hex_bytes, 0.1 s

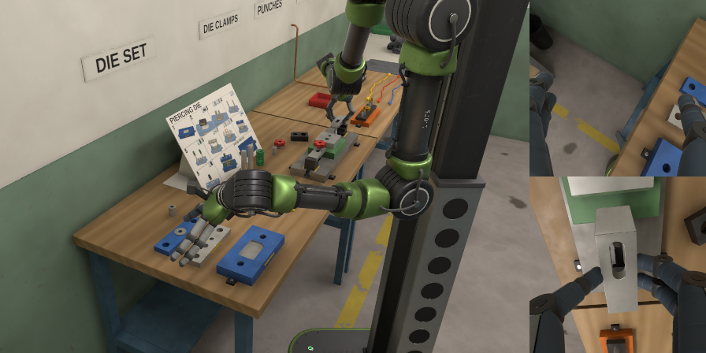R 332 752 1778, 0 100 0, -89 0 45, 29, tips 0 -22 144, 12 25 146, -12 25 146. L -162 639 821, -67 74 -2, -3 0 100, 126, tips 0 75 145, 12 -74 147, -12 -74 147. Base. Camera 869, 1 50 86, 100 -3 0

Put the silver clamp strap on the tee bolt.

80080282D7EB7F17E1E17800800800800800800800800800800800800800800800000800800800800800800800800800800800800
